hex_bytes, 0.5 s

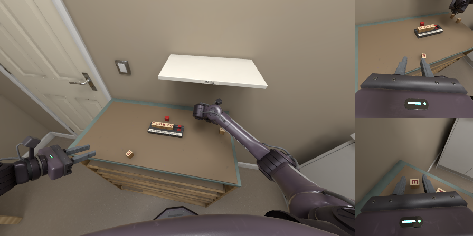R 265 528 493, 74 57 36, 44 0 -90, 43. L -348 431 220, 47 58 67, 82 0 -57, 36. Base. Camera 1479, 0 74 68, 100 0 0

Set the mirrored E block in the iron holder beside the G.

6DF80F8F17E780180C9C2800800800800800800AC7800800800
